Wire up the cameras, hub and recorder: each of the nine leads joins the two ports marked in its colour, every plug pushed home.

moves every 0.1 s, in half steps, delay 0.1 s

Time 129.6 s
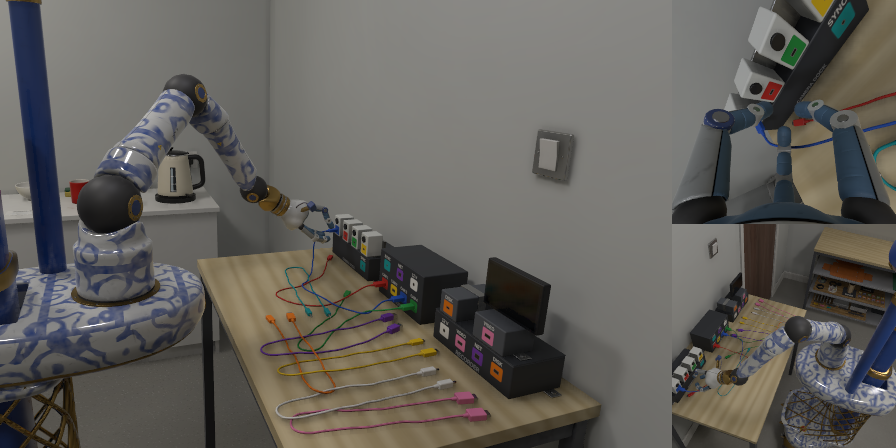C516 R496615629577555532449583478031t500476646i520512647m480512647e416518565

R500500491498490504500t500502500i499499500m501499500
R503502481495478509500t500503499i496497498m504497498
R505506469493464514500t500501500i498498500m502498500e564460446
R506508463489454517500t500504500i496497500m504498500e602456418
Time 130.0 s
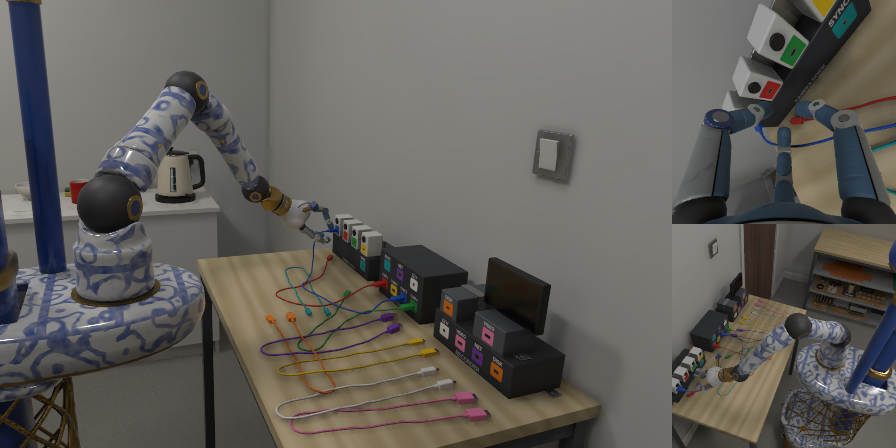C516 R496616627572558537449581473030t500477646i520512647m480512646e419515562

R507506461487448516500t500503501e615466400
R504506462485446515500t500506500i494497500m505497500e615480393
R503506463484446514500t500509500e606492393
R504506466484448514500t500505500i495498500m504497500e590506401
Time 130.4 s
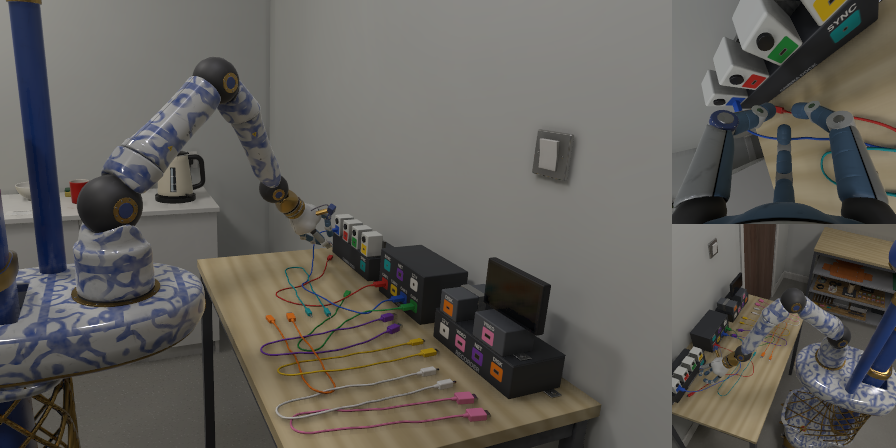C516 R496618619545571554456570444019t500482646i515508647m485509646e446508538

R504514471485450510500t500504500i496498500m504498500
R506522476489452508500t500504500i496497500m504498500
R505536487493460505500t500504500i496497500m504498500
R503548495496466503500t500504500i495497500m504497500
